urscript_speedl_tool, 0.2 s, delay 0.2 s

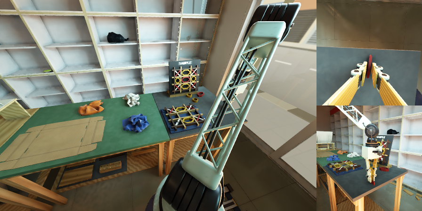R 652 613 805, 0 100 0, 16 0 -99, 18. Base. Camera 651, 0 61 79, 100 0 0

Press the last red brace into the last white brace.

speedl(in_tool([0.000, 0.000, 0.000, 0.00, 0.00, 0.00]), a=5)
rq_move(255)
set_base([0.000, 0.000, 0.00])
